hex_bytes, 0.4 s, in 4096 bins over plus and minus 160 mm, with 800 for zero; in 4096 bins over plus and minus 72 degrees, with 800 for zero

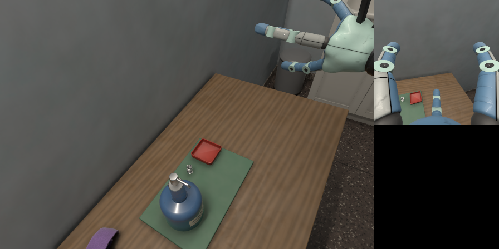R 168 224 428, -60 7 80, 76 37 54, 142, tips 0 -82 147, 71 41 147, -71 41 147. Camera 706, -9 73 68, 99 12 0

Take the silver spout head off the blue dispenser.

7C77F688B7E57C77D520480089A8007807B38008807B3800
